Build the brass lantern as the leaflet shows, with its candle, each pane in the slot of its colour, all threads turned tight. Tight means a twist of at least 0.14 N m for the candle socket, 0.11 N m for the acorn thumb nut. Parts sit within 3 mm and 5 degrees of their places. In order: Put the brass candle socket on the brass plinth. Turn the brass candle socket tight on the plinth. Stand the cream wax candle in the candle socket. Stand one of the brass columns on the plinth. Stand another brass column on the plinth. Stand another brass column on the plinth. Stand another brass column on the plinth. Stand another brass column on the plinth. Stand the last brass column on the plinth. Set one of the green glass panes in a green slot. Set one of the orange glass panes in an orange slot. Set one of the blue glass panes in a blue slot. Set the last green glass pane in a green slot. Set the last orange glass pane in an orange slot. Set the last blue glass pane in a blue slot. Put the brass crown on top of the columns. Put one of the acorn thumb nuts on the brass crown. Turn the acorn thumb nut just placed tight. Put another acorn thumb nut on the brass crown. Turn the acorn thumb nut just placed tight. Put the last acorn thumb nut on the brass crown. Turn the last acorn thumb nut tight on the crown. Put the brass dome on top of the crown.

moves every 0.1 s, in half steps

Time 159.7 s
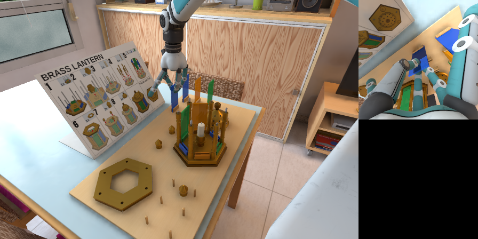C535 R494591437500600500587500451004t500490648i611464631m507508649r494508649l388463629e538482357

Rt500507495i498501502m496495495r505493493l503501503
Ri495501504r505494495l506502505
Rt500507497i494502505m496496496l506503506
Rt500506497i495502504l506502505
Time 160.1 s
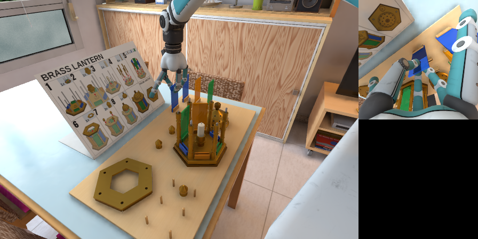C535 R494592437500600500587500451003t500492647i606465635m507508647r494508648l393465634e538482357

Ri495502504l506502505
Ri495501503l505502504
hold
Ri497501502l501500500
Ri495502503
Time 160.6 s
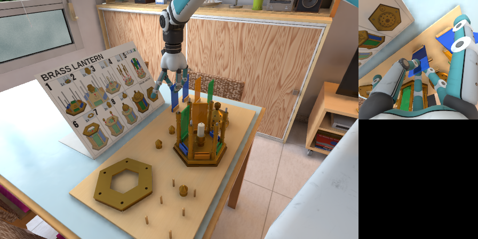C535 R494592437500600500587500451003t500492647i600467639m507508647r494508648l399467639e538482357

Rl501500501
Rl505502503
Ri497501502l504502503
Rl501501501
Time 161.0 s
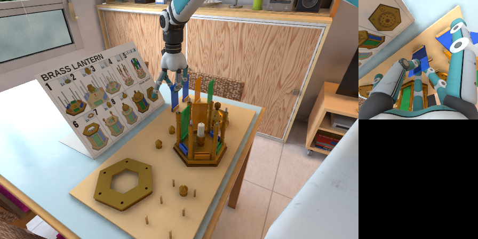C535 R494592437500600500587500451003t500492647i595469643m507508647r494508648l402468641e538482357

Rl501500500
Ri499500500l500500499
hold
Rl503501501
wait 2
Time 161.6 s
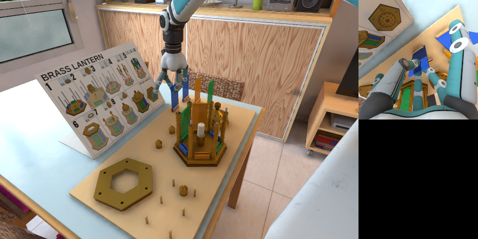C535 R494592437500600500587500451003t500492647i593469643m507508647r494508648l404469641e538482357

R503484499
R505466496500498500500
R516446479500490500500
R532434458500478500500
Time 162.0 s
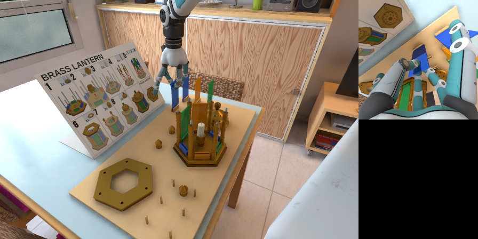C535 R495587436500600500588500452003t500492647i593469643m507508647r494508648l406470642e539476355

R547426439500468500500
R555426428500460500500
R558428422500454500500
R558428422498452499500
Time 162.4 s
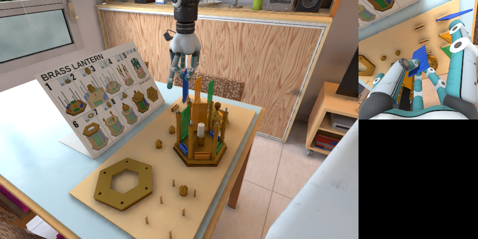C535 R505572423499600501597501476003t500492647i593469643m507508647r494508648l406470642e548456342

R558430422498450499500
R560430423498450499500
R560428423498450499500
R558428422498452499500
